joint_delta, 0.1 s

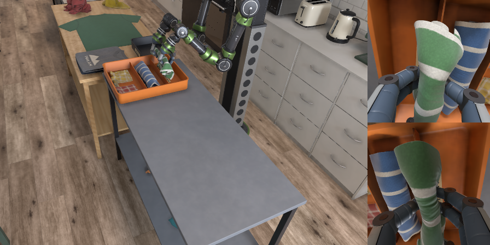R joints -24 10 122 -13 -89 -159, 517 -46 126, 7 9 -99, -100 0 -7, 5, tips 0 -12 143, 12 13 145, -12 8 144. L joints -20 8 124 -12 -89 -160, 513 75 127, 7 -9 -99, 100 4 7, 3, tips 0 11 143, 12 -6 144, -12 -13 145. Torso joints 608. Base. Camera 1133 1608 1083, -34 -67 -65, -91 41 5

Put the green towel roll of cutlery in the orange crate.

R499487497501517503495t500521489i500482492m500488495 L497486496495520506497t500481489i500511495m500518493 B500500500
